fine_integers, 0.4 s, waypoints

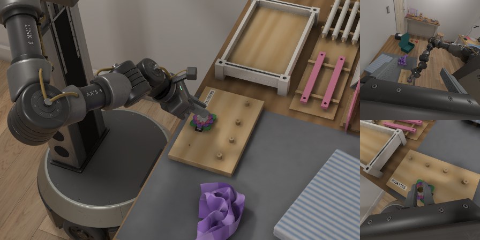R 475 -193 870, 52 42 -75, 63 -77 0, 15. L 452 -3 1402, -4 -89 -45, -100 6 -2, 110. Camera 888 -1158 1994, -30 60 -74, 92 39 -5
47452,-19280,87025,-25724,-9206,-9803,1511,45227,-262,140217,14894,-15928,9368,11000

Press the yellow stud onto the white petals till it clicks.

47491,-19252,86568,-25721,-9213,-9798,42,45257,-205,140202,14889,-15923,9369,11000
